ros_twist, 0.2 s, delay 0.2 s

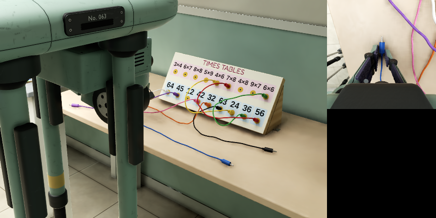R 565 286 22, 0 19 -98, 100 -7 -1, 17. Base. Camera -395 -631 636, 72 57 -40, 63 -77 3

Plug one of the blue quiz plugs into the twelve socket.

twist: {linear: {x: 0.000, y: 0.000, z: 0.002}, angular: {x: 0.00, y: 0.00, z: 0.00}}
gripper: {position: 0.000}
cmd_vel: {linear: {x: 0.000, y: 0.000}, angular: {z: 0.00}}
